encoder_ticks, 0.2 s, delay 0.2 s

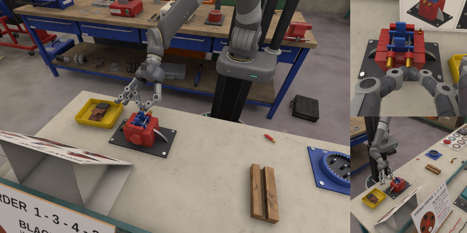R joints 11 27 -40 120 78 57 -48, 579 -303 107, 72 7 -69, 9 -100 0, 0, tips 0 -9 175, 30 102 174, 0 7 177, -30 100 174. Torso joints 733. Base. Camera 1037 27 610, -64 -27 -72, -38 92 0
2168,2357,1592,3417,2935,2698,1500,0,0,-9,175,30,102,174,0,7,177,-30,100,174,733,0,0,2048

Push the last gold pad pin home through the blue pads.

2172,2309,1578,3448,2904,2703,1494,21,0,-30,175,30,119,162,0,28,176,-30,119,162,733,0,0,2049
